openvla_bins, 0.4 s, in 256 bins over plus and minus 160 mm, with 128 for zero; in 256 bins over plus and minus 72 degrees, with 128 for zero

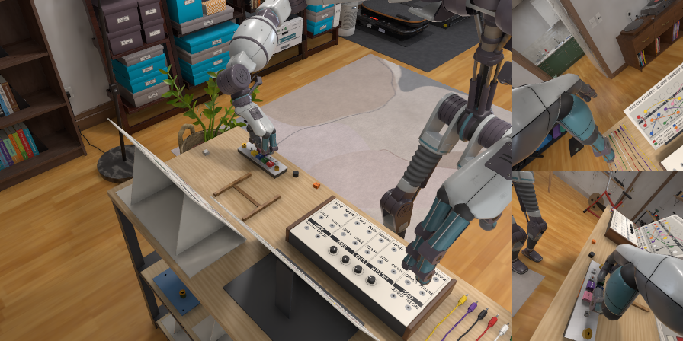R 18 -67 1421, 1 75 66, 60 52 -60, 7, tips 24 39 134, 27 77 135, 8 54 92. L 267 95 574, 1 75 66, 86 -35 38, 119, tips 22 14 152, 30 -130 154, 6 -130 154. Base. Camera 936, -1 -75 -66

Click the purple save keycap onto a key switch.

143 135 124 128 128 128 14 128 128 128 128 128 128 128 128 128 128 128 128 128 128 128 255 128 128 128 128 128 128 128 128 128 128 128 128
